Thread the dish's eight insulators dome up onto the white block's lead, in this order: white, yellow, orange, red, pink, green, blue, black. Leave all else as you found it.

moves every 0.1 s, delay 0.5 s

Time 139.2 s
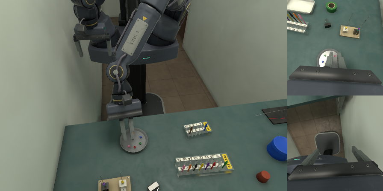C545 R450606418500600500400500494110e489506473 L490635335514582444403500476014e520530404

hold
hold
L500500501
hold
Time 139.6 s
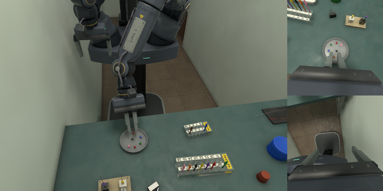C545 R450606418500600500400500494110e489506472 L492640345514582444403500476014e518527406

hold
hold
L501503500
L501507500
L501510500
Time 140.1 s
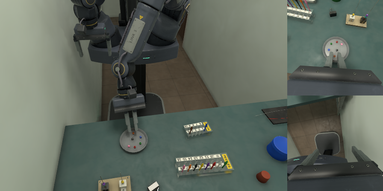C545 R450606418500600500400500494110e489506472 L492641345514582444403500476014e517527406

L500509500
L500507500
L500504501
hold
hold
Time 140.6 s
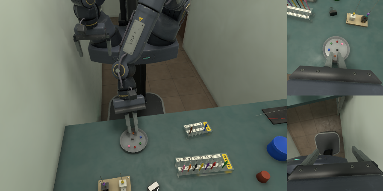C545 R450606418500600500400500494110e489506472 L492643345514582444403500476014e517529405

L500499501
L500499501500500500493
hold
hold
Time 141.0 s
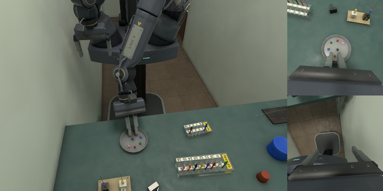C545 R450606418500600500400500494110e489506472 L492646345514582444403500476014e515531404

hold
hold
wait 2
L500499501500500500497
hold
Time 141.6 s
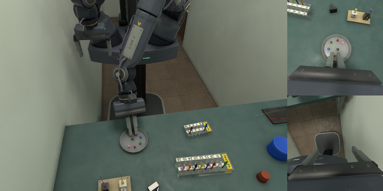C545 R450606418500600500400500494110e489506472 L492646345514582444403500476008e515531404

hold
L500493499
L500485496
L499474486
L498467475
L496465465
L496467458499500500500
L495470453
